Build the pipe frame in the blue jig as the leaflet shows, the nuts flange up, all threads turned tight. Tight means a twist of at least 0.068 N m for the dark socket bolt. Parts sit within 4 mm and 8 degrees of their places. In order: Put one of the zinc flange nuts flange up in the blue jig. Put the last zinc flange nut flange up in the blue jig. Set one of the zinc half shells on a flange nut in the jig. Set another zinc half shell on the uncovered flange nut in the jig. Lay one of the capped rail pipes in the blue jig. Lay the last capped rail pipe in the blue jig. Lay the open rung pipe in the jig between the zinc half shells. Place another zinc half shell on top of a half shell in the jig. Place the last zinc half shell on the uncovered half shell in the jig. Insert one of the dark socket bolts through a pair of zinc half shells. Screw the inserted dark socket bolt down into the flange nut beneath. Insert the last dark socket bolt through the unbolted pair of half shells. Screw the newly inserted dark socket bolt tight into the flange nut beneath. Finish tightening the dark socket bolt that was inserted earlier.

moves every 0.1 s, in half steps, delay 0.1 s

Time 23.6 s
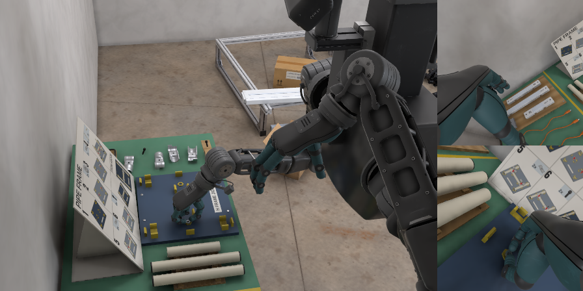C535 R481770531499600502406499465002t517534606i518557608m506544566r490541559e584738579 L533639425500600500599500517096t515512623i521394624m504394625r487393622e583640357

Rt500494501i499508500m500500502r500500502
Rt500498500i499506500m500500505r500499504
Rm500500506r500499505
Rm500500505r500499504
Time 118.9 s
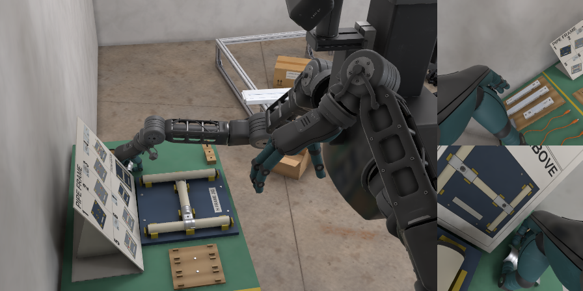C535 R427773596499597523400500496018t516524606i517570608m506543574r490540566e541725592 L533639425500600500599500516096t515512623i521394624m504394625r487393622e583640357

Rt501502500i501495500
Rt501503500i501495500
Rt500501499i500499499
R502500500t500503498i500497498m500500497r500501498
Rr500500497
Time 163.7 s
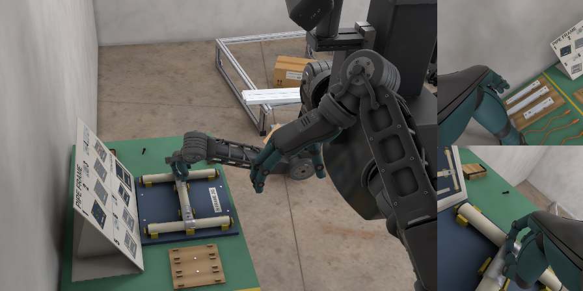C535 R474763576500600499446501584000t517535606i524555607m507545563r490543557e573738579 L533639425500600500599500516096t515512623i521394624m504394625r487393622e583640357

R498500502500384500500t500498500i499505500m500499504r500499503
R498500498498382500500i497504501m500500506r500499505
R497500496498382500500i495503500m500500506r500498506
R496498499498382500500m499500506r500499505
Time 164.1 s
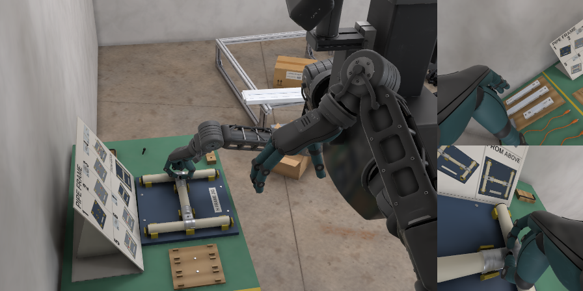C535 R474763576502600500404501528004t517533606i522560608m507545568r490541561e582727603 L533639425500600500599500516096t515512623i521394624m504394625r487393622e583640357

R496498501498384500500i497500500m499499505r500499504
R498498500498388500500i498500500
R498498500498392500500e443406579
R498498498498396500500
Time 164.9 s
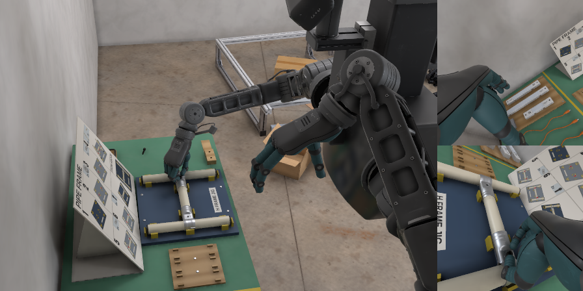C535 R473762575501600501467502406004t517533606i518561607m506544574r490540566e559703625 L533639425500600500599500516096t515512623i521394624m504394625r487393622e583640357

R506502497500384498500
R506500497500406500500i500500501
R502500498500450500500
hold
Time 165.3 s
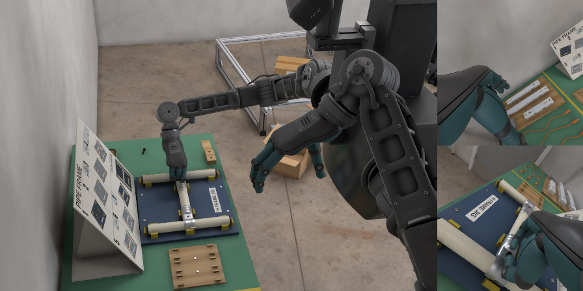C535 R473762574500600500538500407004t517533606i518561608m506544574r490540566e546705618 L533639425500600500599500516096t515512623i521394624m504394625r487393622e583640357

hold
hold
R502504502t500504500i500495500
R502506502
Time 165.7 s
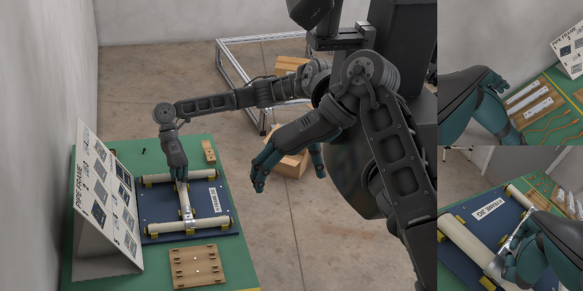C535 R473762574500600501538501407004t517533606i518561608m506544574r490540566e546705618 L533639425500600500599500516096t515512623i521394624m504394625r487393622e583640357

Ri500495500
R500504500500506500500t501497500i501495500
R500504500500544500500t501498500i500498499
R500506502500586500500t501502499i501497498m500500499r500500499
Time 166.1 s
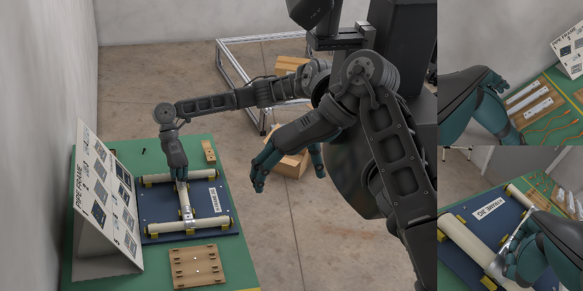C535 R473762574500600501528501404000t517534606i519555608m506544574r490540566e548705619 L533639425500600500599500516096t515512623i521394624m504394625r487393622e583640357

R501506506500612500500i500499499m500500498r500500497
R499506504500618502500t500505499i500498500m500500497e592482536
R498504502500616502500i500497499m500500497r500500497e592504516
R500504500498612502500t501504498i501496499m500500497r500501498e597554477
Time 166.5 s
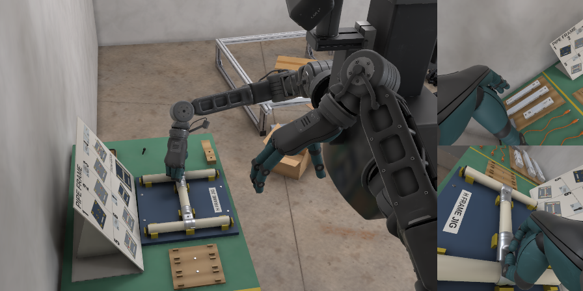C535 R473763575501600501453502412000t517536606i519555607m506544571r490540563e565702626 L533639425500600500599500516096t515512623i521394624m504394625r487393622e583640357

R502504502498612502500t501504498m500500497r500501498e592578449
R502504502498614500500t501505498i501495498r500501498
R502502502500614500500t501506498i500494498m500500498e561584418
R503502504500616502500
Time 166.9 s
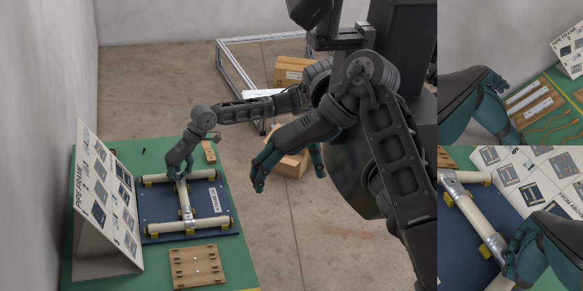C535 R473763576502600500405502470000t517536605i519555607m506544568r490541560e580718614 L533639425500600500599500516096t515512623i521394624m504394625r487393622e583640357

R504502501500618502500t501508497i501493497m500500498r500501498
R504502501500620502500
R504502501502620500500t501509496i502491496m500501498
R504502501502618500500e457554374
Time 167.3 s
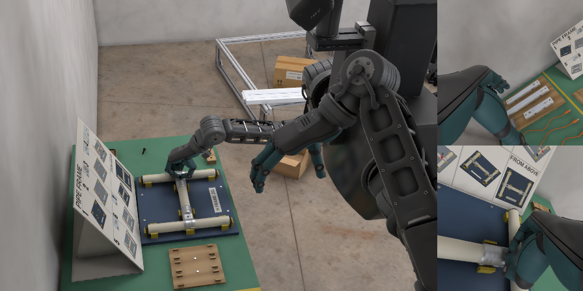C535 R474763576501600499413501549000t517536606i519555608m506544565r490542558e581735589 L533639425500600500599500516096t515512623i521394624m504394625r487393622e583640357

R504502499502618500500t501510495i501490495r500500498e439536395
R504504499500616500500t502511494i501490493m500500499e426520426
R504504499502582500500e441508464
R504504499502538500500
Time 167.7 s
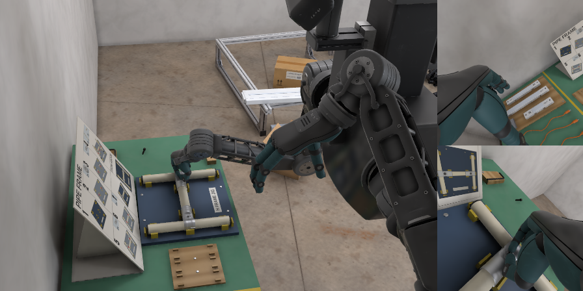C535 R475763576500600498464502593000t517536606i519555608m506545564r490542557e569739574 L533639425500600500599500516096t515512623i521394624m504394625r487393622e583640357

R504504501502510500500
Rm500500499r500501499
hold
R502502500t501507497i501493497
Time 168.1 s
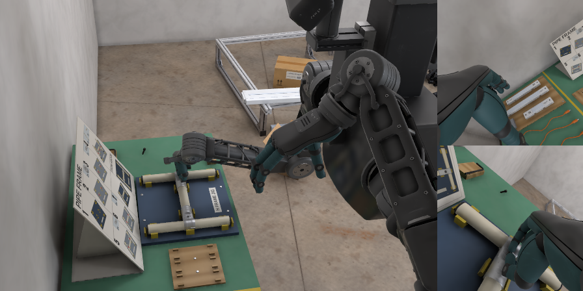C535 R475763576500600499472501596000t517536606i519555608m506545563r490543556e568739573 L533639425500600500599500516096t515512623i521394624m504394625r487393622e583640357

R502500502t500501499i500499499m500500501r500499501
R502498502500484500500t500498500i500502500m500500501
R500500502500442500500t500496500i500504500
R498500502500404498500e558472597
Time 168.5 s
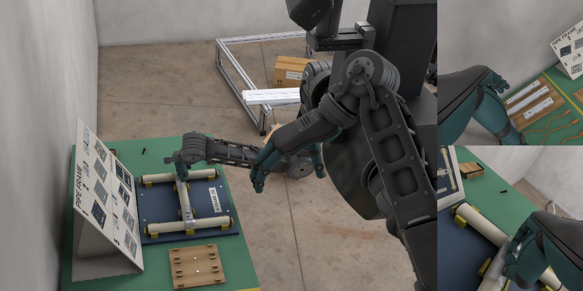C535 R475763576500600499457501590002t517534606i519557608m506545564r490542557e571739577 L533639425500600500599500516096t515512623i521394624m504394625r487393622e583640357

R499500504500386498500t500499500i499504500m500500502r500500501
R498500500500384500500i499503500
R497500496498384500500m500499502r500499502
R497498496498382500500m500499504r500499504
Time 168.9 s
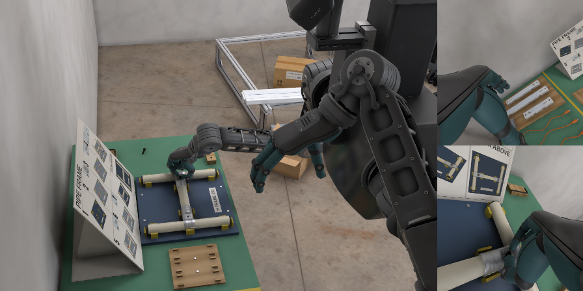C535 R474763576502600500405501533004t517533606i518561608m506544566r490542558e581728600 L533639425500600500599500516096t515512623i521394624m504394625r487393622e583640357

R496498499498382500500m500500505r500499505
R496498501498386500500t500500501m500500506r500499506
R496498499498392500500
R496498499498396500500r500500503e439410568
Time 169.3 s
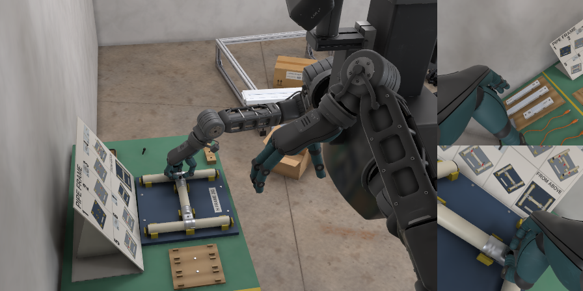C535 R474763576502600501407502464004t517533606i518562608m506544572r490540564e576708623 L533639425500600500599500516096t515512623i521394624m504394625r487393622e583640357

R498498498498398500500m500500502
R498498498498400498500r500500501
R500498498498396498500
R502500498500390498500
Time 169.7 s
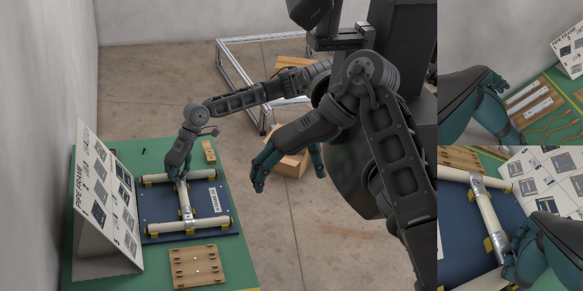C535 R473762575501600501453502412004t517533607i518561608m506543574r490540566e562700627 L533639425500600500599500516096t515512623i521394624m504394625r487393622e583640357

R503502495500384498500i500499500
R507502495500384498500i500499500
R508502497500414500500
R504502499500458500500
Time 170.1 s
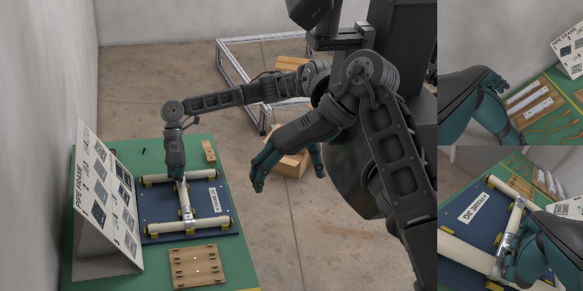C535 R474762574500600500529500404004t517533607i518560608m506543574r490540566e546704620 L533639425500600500599500516096t515512623i521394624m504394625r487393622e583640357

R500502502
hold
hold
hold
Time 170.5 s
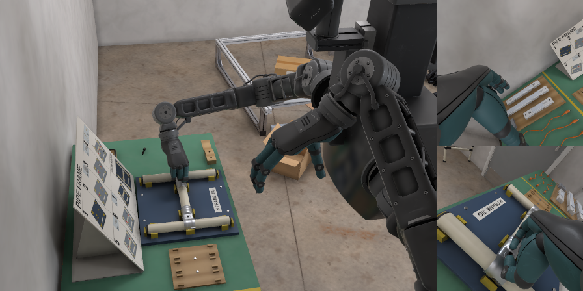C535 R474762574500600500538500408004t517533607i518560608m506543574r490540566e545704619 L533639425500600500599500516096t515512623i521394624m504394625r487393622e583640357

R500502498t500502499i500498500
R500504498t500504499i500495500
R498504498t500504500
R498504500502508500500t500501500i500496500
R498504500500546500500t500497500i500496500
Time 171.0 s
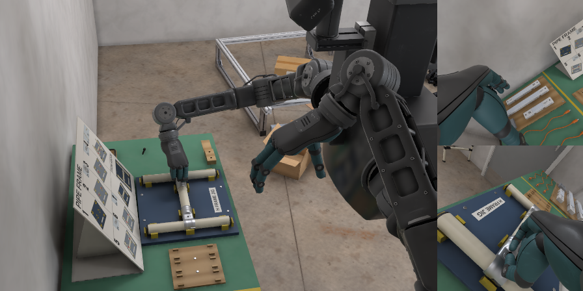C535 R473762574500600501538500407000t517536606i519556607m506543574r490540566e545704619 L533639425500600500599500516096t515512623i521394624m504394625r487393622e583640357

R500504500500586502500t500499499i500499499
R501504504500612502500t500503498i500498499m500500498r500500498
R499504504500616500500t501506498m500500497r500500497
R498504502498614500500i500497499m500500497r500500497e582484526
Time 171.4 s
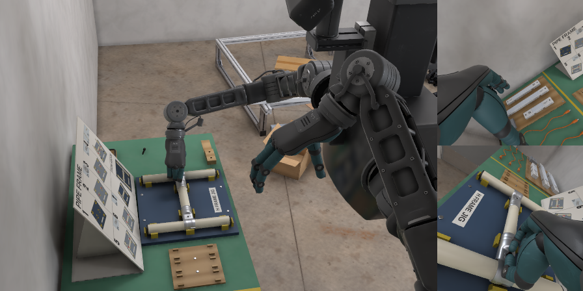C535 R473762575501600501480501402000t517535605i519555607m506543573r490540565e560699627 L533639425500600500599500516096t515512623i521394624m504394625r487393622e583640357

R500504498498608502500m500500497r500500497e588536490
R502504500498606502500i501495498m500500497e589568464
R502504500500604502500t501505498m500500497r500501498
R502504500500606502500e561582434
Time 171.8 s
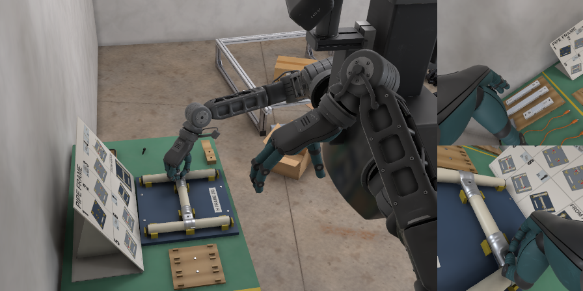C535 R473763575501600500419501442000t518535605i519555607m506543569r490540561e575708622 L533639425500600500599500516096t515512623i521394624m504394625r487393622e583640357

R502504500500612502500t501506498i501494497m500501498r500501498
R504502499500618502500
R504502499500618502500t501507497i502493496m500501498r500501498
R502502500500618502500
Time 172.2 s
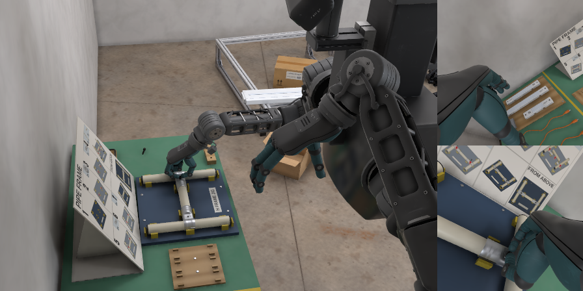C535 R474763576501600499401501515000t518536605i519555608m506544567r490542559e582727602 L533639425500600500599500516096t515512623i521394624m504394625r487393622e583640357

R502502500500618502500t501509496i502490495m500500498r500501498
R502502498502620500500e443552376
R501502496502620500500t501510496i500489494m500500498r500500498
R501502496502594500500e436518424
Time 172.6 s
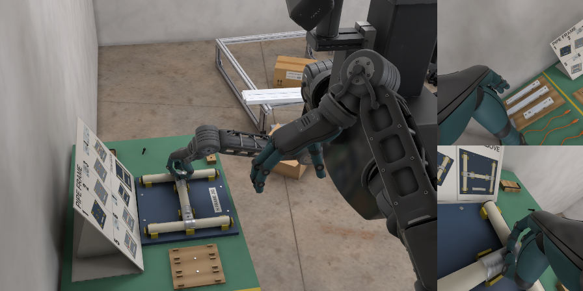C535 R475763576500600498443501582000t517536605i523555608m506545565r490543557e572738578 L533639425500600500599500516096t515512623i521394624m504394625r487393622e583640357

R503502495502550500500
R504502499502516500500
R502504500
hold
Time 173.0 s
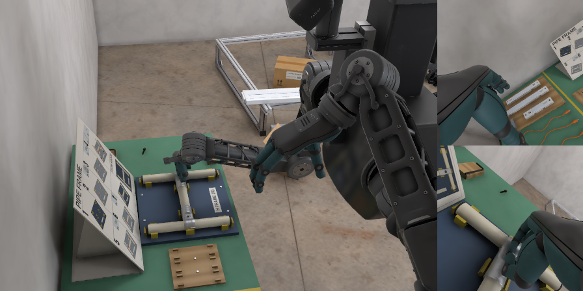C535 R475763576500600499472500596000t518536606i519555608m506545563r490543556e568739573 L533639425500600500599500516096t515512623i521394624m504394625r487393622e583640357

hold
R500500500t501506497i502493496
R500498498500492500500t500501499i500499499
R498498500500456500500t500498500i500502500
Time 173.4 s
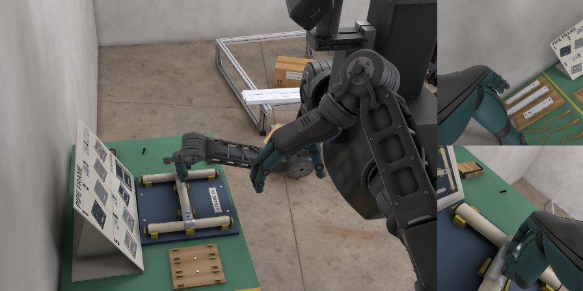C535 R475763576500600499472500596000t518536606i519555608m506545563r490543556e568739574 L533639425500600500599500516096t515512623i521394624m504394625r487393622e583640357

R496500501500414498500t500496501i499504500e552478588
R499500504500390498500t500496500i499504500
R498500502500384500500t500499500i499504500m500500501r500500501
R498500498498382500500m500499503r500499502
